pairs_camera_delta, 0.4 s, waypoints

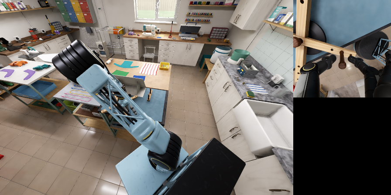R -218 125 1002, 2 69 72, 74 47 -48, 35, tips 0 -30 176, 30 123 158, 0 28 178, -30 124 158. Base. Camera 946, 0 -68 -73

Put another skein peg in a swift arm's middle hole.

position x=+36 y=-59 z=-28 rotation rx=-0.7 ry=+3.6 rz=+3.1 grip=+1 thumb thumb_x=+0 thumb_y=+0 thumb_z=+0 index index_x=+0 index_y=+1 index_z=-1 middle middle_x=+0 middle_y=+0 middle_z=+0 ring ring_x=+0 ring_y=+0 ring_z=+0 | base forward=+0 left=+0 turn_left=+0.0
